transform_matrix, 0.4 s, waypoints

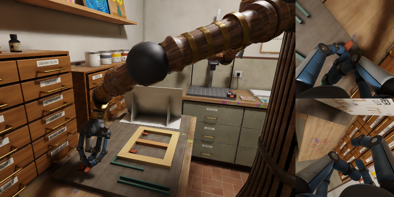R 586 -392 1207, 59 -17 -79, 76 -22 61, 6, tips 0 34 122, 35 0 179, 0 60 179, -35 0 179. L 729 327 943, -3 46 -88, -7 88 47, 0, tips 0 -33 117, 13 0 177, 0 5 156, -13 0 177. Base. Camera 331 886 1423, 26 -92 -29, -96 -28 2
right matrix: 0.282 0.757 0.590 0.586 0.959 -0.223 -0.172 -0.392 0.002 0.615 -0.789 1.207; gripper: 0.006; thumb: 0.000 0.034 0.122; index: 0.035 0.000 0.179; middle: 0.000 0.060 0.179; ring: -0.035 0.000 0.179
left matrix: -0.997 -0.073 -0.027 0.729 -0.077 0.882 0.465 0.327 -0.010 0.466 -0.885 0.943; gripper: 0.000; thumb: 0.000 -0.033 0.117; index: 0.013 0.000 0.177; middle: 0.000 0.005 0.156; ring: -0.013 0.000 0.177
base: 0.000 0.000 0.000

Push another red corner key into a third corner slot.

right matrix: 0.282 0.757 0.590 0.586 0.959 -0.223 -0.173 -0.392 0.001 0.615 -0.789 1.207; thumb: 0.000 0.034 0.121; index: 0.035 0.000 0.178; ring: -0.035 0.001 0.178
left matrix: -0.929 -0.367 0.046 0.676 -0.335 0.887 0.317 0.283 -0.157 0.279 -0.947 0.951; thumb: 0.000 -0.034 0.120; index: -0.003 0.000 0.167; middle: 0.000 0.015 0.149; ring: 0.003 0.000 0.167
